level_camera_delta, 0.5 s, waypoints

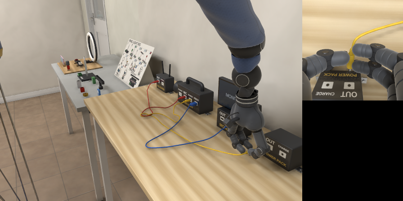R 280 499 707, 12 99 6, -41 0 91, 3, tips 0 -16 159, 15 9 160, -15 10 161. Base. Camera 558, -2 40 92, 100 5 0

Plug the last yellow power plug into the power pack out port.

R538507515498494502497t500508496i500495496m500491495 B500500500
